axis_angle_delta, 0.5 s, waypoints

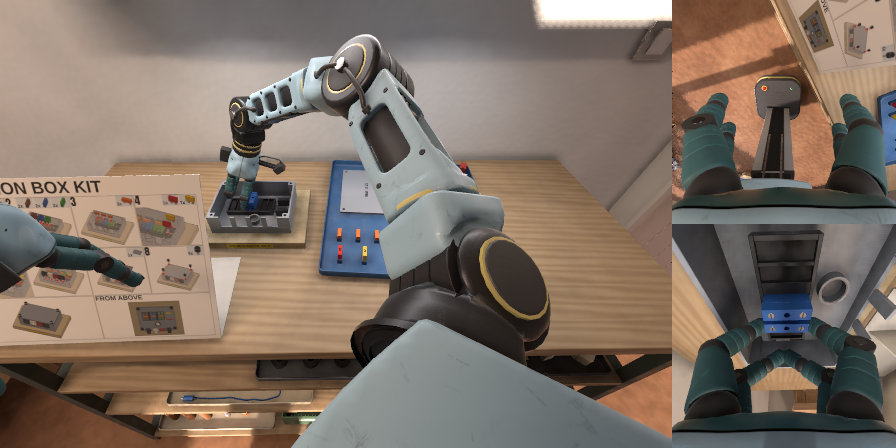R 596 -440 69, 28 18 -94, -50 87 1, 36, tips 18 -24 130, 19 29 131, -19 5 124, -19 -5 124. L 407 -52 266, 0 0 -100, 0 -100 0, 112, tips 19 66 131, 19 -66 131, -19 -66 131, -19 66 131. Base. Head -59 45. Camera 94 -70 544, 36 -61 -71, -86 -51 0

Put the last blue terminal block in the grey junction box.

right position: 0.0 0.0 -0.6; rotation: -0.52 0.56 -0.65 0.1; gripper: 2.3; thumb: 0.0 3.5 -1.7; index: 0.0 -5.2 -3.1; middle: 0.0 -2.5 -1.8; ring: 0.0 2.5 -1.8
left position: 0.1 -0.1 -0.1; rotation: 0.66 0.75 -0.03 0.1
base: 0.0 0.0 0.0
